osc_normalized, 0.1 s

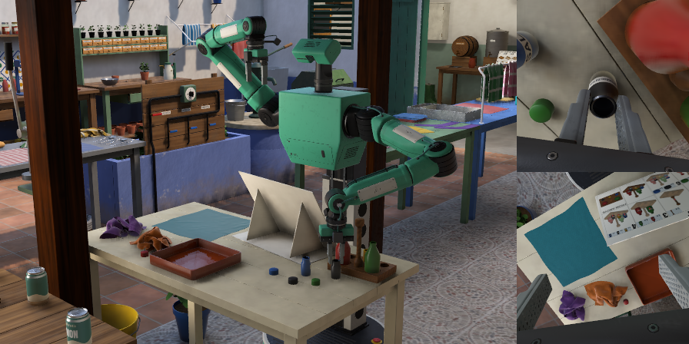R 304 -134 621, -4 0 -100, 30 96 -1, 110. L 482 396 64, -1 0 -100, -71 71 1, 24. Base. Camera 2198 1655 887, -71 -67 -24, -68 73 -1

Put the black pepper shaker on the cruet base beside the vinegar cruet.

[0.000, 0.000, 0.000, 0.000, 0.000, 0.000, -1.00, -0.003, 0.005, 0.049, 0.000, 0.000, 0.000, 1.00, 0.000, 0.000, 0.000]
